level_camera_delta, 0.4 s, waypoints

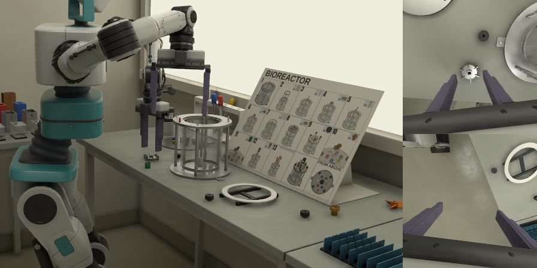R -48 326 1573, 0 97 -26, 100 0 0, 128. L -158 554 2027, 0 100 0, 74 0 -67, 62. Base. Camera 607, 1 24 97, 100 -4 0

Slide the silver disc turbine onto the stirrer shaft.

R500500500 L500536501500500500500 B500500500
